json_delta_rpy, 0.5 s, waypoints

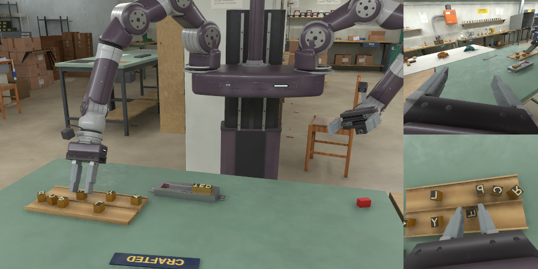R 445 -481 887, 51 -5 -86, -10 -99 0, 32. L 304 245 1033, 82 -56 -7, -55 -77 -31, 94. Base. Camera 1263 -89 1312, -95 -8 -31, -8 100 0

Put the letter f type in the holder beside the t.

{"right": {"position": {"x": -0.6, "y": 0.0, "z": -0.3}, "rotation": {"roll": 0.0, "pitch": -0.5, "yaw": 0.0}, "grip": 0.00}, "left": {"position": {"x": -0.3, "y": 0.2, "z": 0.0}, "rotation": {"roll": 0.0, "pitch": -0.1, "yaw": 0.0}}}
